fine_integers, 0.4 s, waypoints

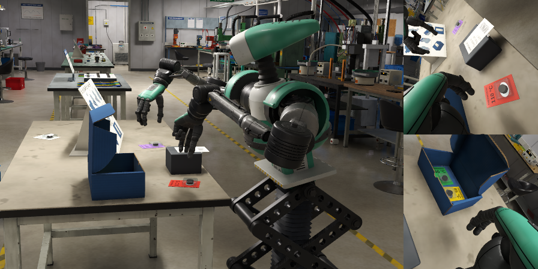R 444 -233 170, 0 0 -100, 82 57 0, 63, tips 15 8 125, 24 86 126, 7 85 126, -10 40 66, -21 39 59. L 378 78 129, 22 0 -98, -3 100 -1, 66, tips 15 -6 124, 24 -88 125, 6 -87 126, -10 -40 66, -22 -39 59. Base. Camera 705 1536 494, -24 -95 -20, -97 24 3
44358,-23311,16997,-14598,-27814,-59,6274,1473,781,12454,2369,8577,12590,662,8532,12561,-974,3982,6618,-2115,3900,5948,37822,7825,12879,-376,29240,-35,6623,1499,-608,12442,2383,-8752,12547,619,-8711,12554,-960,-3972,6604,-2158,-3930,5906,0,0,0

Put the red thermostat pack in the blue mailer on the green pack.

44371,-23330,16986,-14594,-27811,-65,6238,1462,791,12455,2367,8594,12590,659,8549,12563,-979,4005,6533,-2092,3893,5953,35276,966,6029,4372,27561,-726,6590,1507,-619,12444,2377,-8707,12545,616,-8730,12557,-960,-3974,6616,-2124,-3932,5828,12,7,-6
